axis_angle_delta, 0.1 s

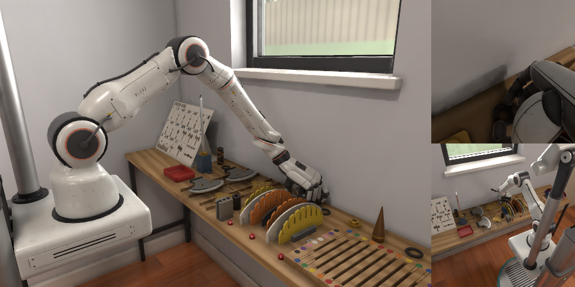R 772 -88 -3, 10 5 -99, 49 -87 0, 19, tips 24 38 154, 24 95 156, 9 61 99, -14 57 88, -30 56 80. Base. Camera -50 -785 555, 51 81 -29, 84 -55 -4

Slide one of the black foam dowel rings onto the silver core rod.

position: 0.0 0.0 0.1; rotation: 0.12 0.99 0.04 0.1; gripper: 1.5; thumb: 0.0 0.3 0.0; index: 0.0 -0.3 -0.1; middle: 0.0 0.0 -0.2; ring: 0.0 0.1 -0.2; little: 0.0 0.1 -0.2
base: 0.0 0.0 0.0
